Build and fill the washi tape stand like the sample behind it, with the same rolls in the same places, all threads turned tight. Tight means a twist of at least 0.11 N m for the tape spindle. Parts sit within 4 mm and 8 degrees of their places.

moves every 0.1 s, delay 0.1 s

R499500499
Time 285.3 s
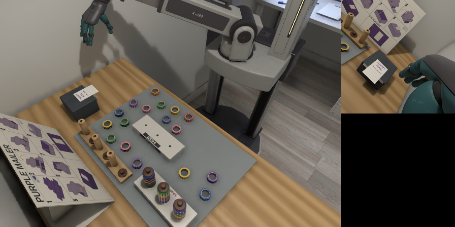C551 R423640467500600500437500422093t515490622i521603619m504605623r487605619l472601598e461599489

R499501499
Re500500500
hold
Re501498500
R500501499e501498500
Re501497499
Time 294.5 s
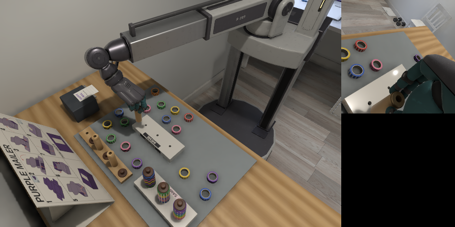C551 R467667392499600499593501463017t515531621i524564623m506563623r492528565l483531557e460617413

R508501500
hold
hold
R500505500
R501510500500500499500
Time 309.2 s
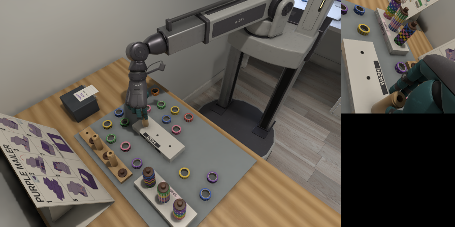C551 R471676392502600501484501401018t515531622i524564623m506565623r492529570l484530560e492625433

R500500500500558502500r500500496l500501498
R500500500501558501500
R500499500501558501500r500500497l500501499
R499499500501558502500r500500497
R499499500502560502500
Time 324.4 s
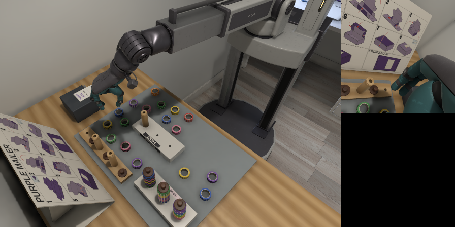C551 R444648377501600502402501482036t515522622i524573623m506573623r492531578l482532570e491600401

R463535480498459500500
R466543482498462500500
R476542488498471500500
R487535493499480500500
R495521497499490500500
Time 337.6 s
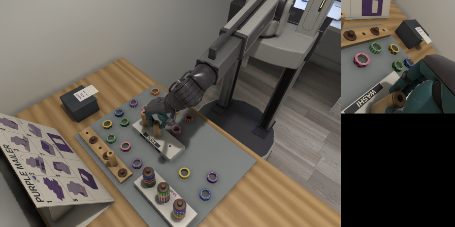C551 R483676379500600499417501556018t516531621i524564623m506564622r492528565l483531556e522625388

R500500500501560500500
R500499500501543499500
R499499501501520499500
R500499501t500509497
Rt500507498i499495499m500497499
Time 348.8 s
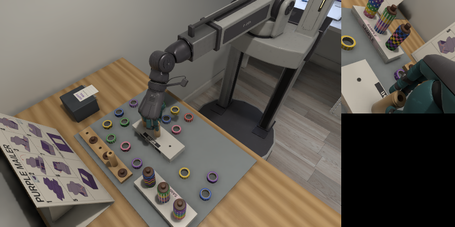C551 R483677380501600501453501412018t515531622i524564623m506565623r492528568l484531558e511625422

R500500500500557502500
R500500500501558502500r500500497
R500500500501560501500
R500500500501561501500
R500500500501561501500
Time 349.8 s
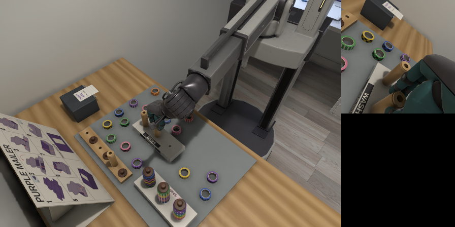C551 R483677379499600499451501587018t515530622i524563623m506563623r492528565l484531556e514626378

R499499500501518499500
hold
hold
hold
R500499500500498500500t501511497i499494499m500496498
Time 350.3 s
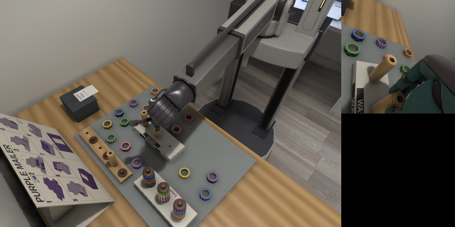C551 R483677379500600500485500599018t515530622i524563623m506563623r492528565l484531556e505626373

R500500500500496500500t500504499i499498499m500498499r500500499
R500500500500491500500t500499500i500501500m500501500r500500501
R500499500500484500500r499500500
R500500500500469500500t500499500m500501500r500500499
R500500500500455500500t500499500i500501500m500501500r500500499
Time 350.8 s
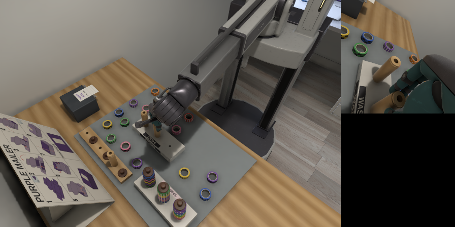C551 R483677379500600500467500594021t516528622i524565623m506565623r492528566l484530556e509626374

R500500501501447500500t500498500i500502500m500502500
R500500501500446500500t500497500i500503500m500503500
R500500500500446500500t500498500
R499500501500446500500r500500501l500500501
R499500501500445500500i500501500r500500503l499500502
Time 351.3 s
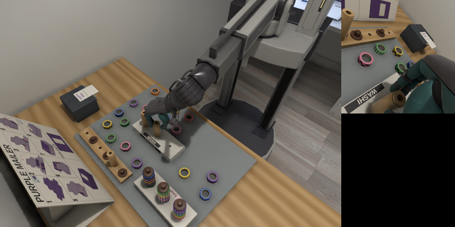C551 R483677379500600501404500530027t516526622i524568623m506568623r492528565l484530556e524626392

R499500501499445500500t500501500r499502507l499501507
R499500501499446500500r499502507l500500508
R499500501499446499500r499502508l500501510
R498500501499446499500t499500500r500502506
R497500501498450499500r500501503l499501505
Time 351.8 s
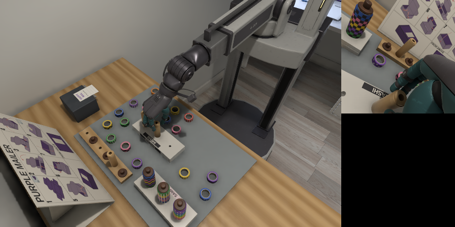C551 R483677380500600502422501438027t516527622i524568623m506568623r491530575l483531566e521625415

R497499500498467500500
Rl500501502
Rl500501502
hold
Rt500502500i500496500m500498500
R500501500500501499500t500505500i500493500m500495500
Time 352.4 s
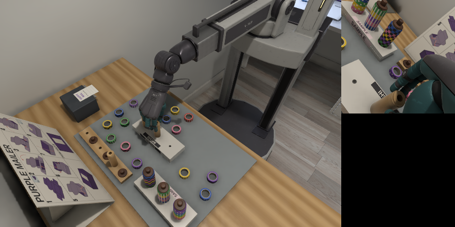C551 R483676380499600501451500413027t515527622i524568623m506569623r491531578l482532570e512625422

R500501500500503499500t500505500i500493499m500495500
R500500500500504500500t500505500i499498500m500495500
R500500500500505500500t500501499i499497499m500498499
R500500500500506500500t502513495i498491498m500493497r500500498l501500499
R500501500500509500500t503524490i498485496m499487494r500499496l501499496
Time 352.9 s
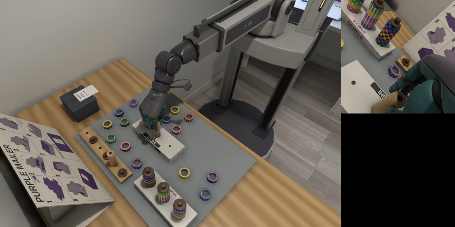C551 R483677380500600500447500415020t514530622i524565623m506565624r491531578l482532570e513625422

R500500500500525500500t505530486i497482495m499483492l502499496
R500500500500542500500t504522491i498487497m499488495r500499496l502500496
R500500499500551501500t504524490i497485496m500486494r500499496l502500496
R500500499501552501500t504526488i497483495m500485493r500499496l501499496
R499501499501553501500t504529486i496481495m500483493r500499496l501499496
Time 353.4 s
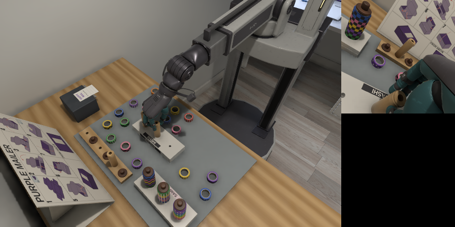C551 R483677379500600500411500454017t515533621i525564623m506564623r492530573l483531564e523626414

R499501500500552501500r500499496l500499496
R499502500500542501500t505529486r500499496
R499503500501532500500r500499496l500500498
R499503500501527500500t506530485i497483495r500500496l501501498
R500503500501525500500
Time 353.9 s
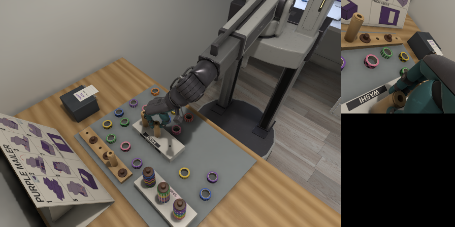C551 R483677379499600500405499532016t513532621i524562623m507564623r492528568l483530559e525626395

R500503501501525499500
R500503501500524499500t509530485i496485495m498483492r500500497
R500503501500519499500
R500503501501513499500t511529487i496487496m497484492r500500497
R499500500500500500500
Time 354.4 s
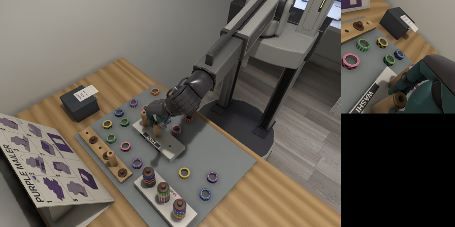C551 R483677379499600500426499567016t510532621i525561623m508564623r492528565l484531557e520626384

hold
R500500501t513529487i497488496m500485493
hold
hold
Rt511528487m499486494
R500500500500499500500t505514496i499494499m499493498r500500499
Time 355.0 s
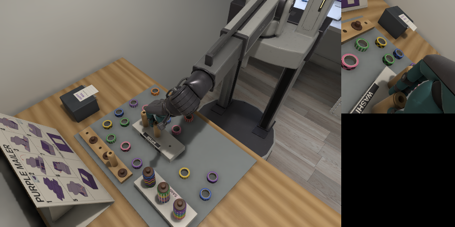C551 R483677379499600500426499567016t512531621i524561623m506564622r492528565l484531556e520626384

R500500500500498500500t499500500i500501500m500501500r500500501l500500501
R500500501500498500500t499499500r499500500l500500499
R500500501500498500500r500500499l500500499
R499500500500497500500t500500499i499500500m500501500r500500499l501500500
R499499500500497500500t500499499i500501500l500500501
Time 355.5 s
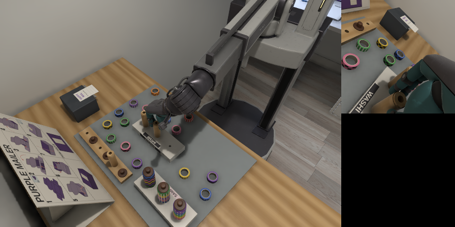C551 R483677379499600500424499565020t512529622i524563623m506565623r492528565l483531556e521626385

R499497500500497500500t500495499i500506500m500506499r500500501l500500502
R499492500500497500500t502492500i500514500m500509500r500500503l499500505
R499479500500494500500i500511500r499502509l499500509
R498465499500489500500t502497501i500504499m500504501l500500506
R494454496500479499500m500500501r500501505l500501508
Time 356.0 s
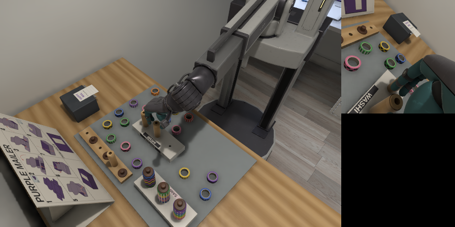C551 R483673379499600500419499559037t513522621i524574623m506574623r492529569l483531560e522623386

R489449492500469499500m500498500r500501503l500501506
R481455487500464500500t501501500r500501503l500501502
R473466482500463500500r500501503l500501502
R468481477500462500500l500501502
R465493475500462500500l500501503
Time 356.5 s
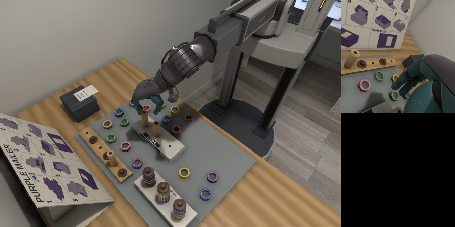C551 R476650374500600500401500510036t515522622i524573623m506573623r492531577l482532567e518603394

R464505474500462500500
R464512474499462500500
R465519475499462500500l500500501
R465525476499462500500
R466533476499463499500
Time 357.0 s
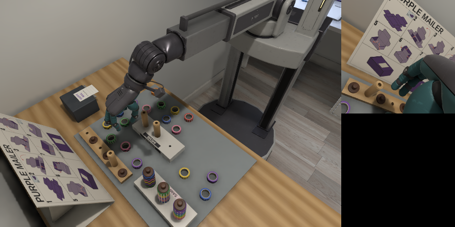C551 R458652361500600501417501445036t515522622i524573623m506573623r492531578l482533570e496605396

R468538477499465499500
R476537483498473499500
R486530491498483500500
R494518497499492500500
R498507499
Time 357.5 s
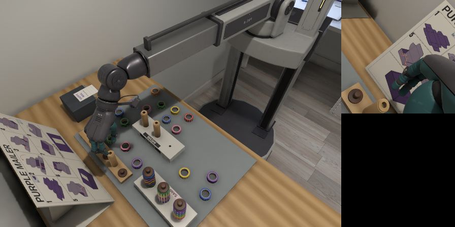C551 R445668351500600500456500410036t515522622i524573623m506573623r492531578l482532570e473619394

hold
hold
hold
R500508500t500501500m500499500
R501516500t500505500i500497500m500495500
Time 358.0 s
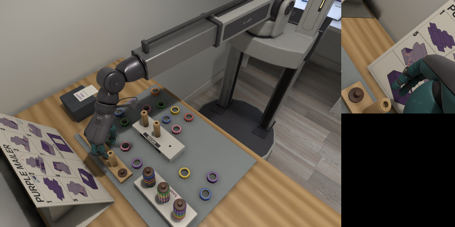C551 R444670351500600500458500409036t515522622i524573623m506573623r492531578l482532570e471620394

R501520499t500508500i500493500m500492500
R500518499t500510500i500490500m500490500
R500514500t500503500i500491500m500495500
R500509500t500503500i500497500m500496500
R500505500t501503499i499500500m500498499
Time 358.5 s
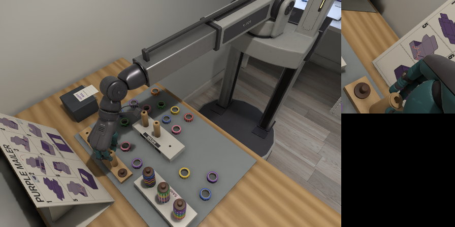C551 R445679350500600500458500409020t515529622i524564623m506564623r492531578l482532570e472627393

Rt502513496i499497499m500495498r500499497l501499498
Rt502520493i498492498m500491496r500499496l501499496
Rt501514495i499494498m500493497r500499496l502499496
R500498500500499500500r500499496l502499496
R501487501500495500500r500499496l501499496
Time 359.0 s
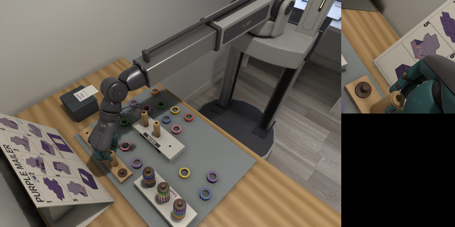C551 R445680350500600500458500409018t515531621i524565623m506563623r492530575l483531566e472629393

R505476502500489500500t501512496i499493499r500499496l501499496
R516472506500478499500r500499496l501499496
R528476509500469499500t501513496m500492497r500499496l501500497
R533483511500463499500t501515495i499492498m500491497r500499496l500500497
R534489511500461499500t501517493i499491497m500490496r500499496
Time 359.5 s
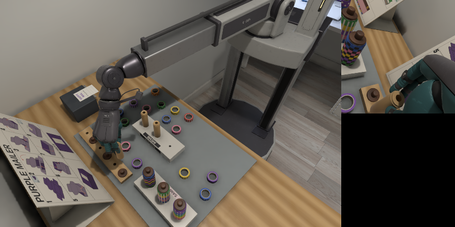C551 R453668353500600500492500400018t515531621i524565623m506563623r492529570l484530560e471620396

R533494511500460499500t501519493r500499496l500500498
R532496511500460499500i498491498m499490496l500501499
R531498510500461499500t501518493r500500497l500501499
R531499510500461499500
R533500511501460499500
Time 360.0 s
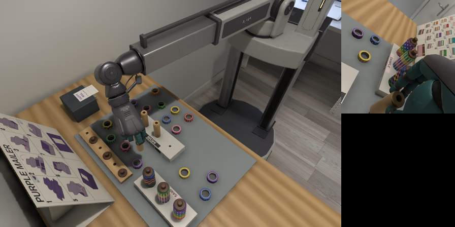C551 R470666359499600499559500419017t515532621i524565623m506563623r492528565l483531557e470617396

R534500511501460499500
R537501512501461499500r499501498
R538502512501462499500
R535503511501469499500
R529503509501478499500
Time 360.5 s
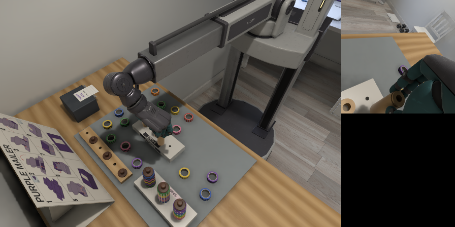C551 R489666365499600499597500475017t515532621i524565623m506563623r492528564l483531557e478617386

R517502506501489499500
hold
hold
hold
R499505500
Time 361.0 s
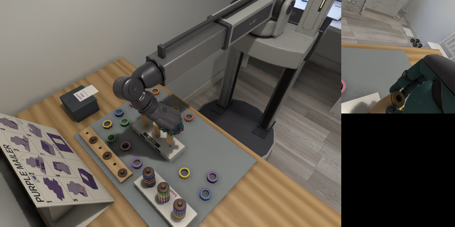C551 R495667366500600500599500489017t515532621i524565623m506563623r492528564l483531557e484618384

R499510500
R499513500
R499513501
R500511501
R500508500
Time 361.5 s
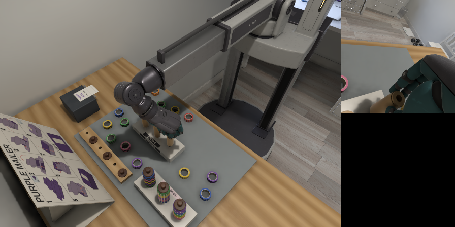C551 R495673367500600500599500489017t515532621i524565623m506563623r492528564l483531557e484622384

R499506499
R498506499
hold
hold
hold
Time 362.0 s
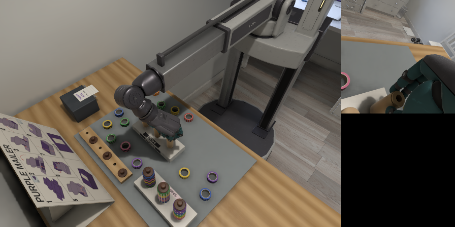C551 R495675366500600500599500489017t515532621i524565623m506563623r492528564l483531557e484625383

R500500500500508500500t500516494
R500500500500519500500t500514495i499492498m500491496
R500501501500535500500t500513496i499493499m500492497
R500501501500549501500t500512496i499494498m500493497
R500501501500557501500t500511497i499495499
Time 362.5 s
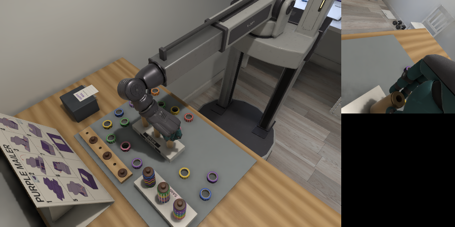C551 R495675367500600501589500455018t514531621i524564623m506563623r492528564l483531557e485625390

R500501501500559500500i499496499m500494498
R500501501499559500500t502511497
R500501501500558501500
R500501500500558501500
R500501500500558502500
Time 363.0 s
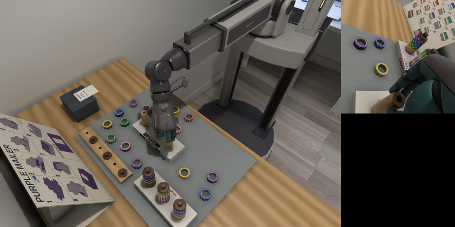C551 R495675367501600501505501400018t513531622i524564623m506564623r492528564l483531557e504624410

R501501500500558502500t502510497
R501500500500558502500
R500500500500558501500t502509497
R500500499500558501500
R500500499501559501500
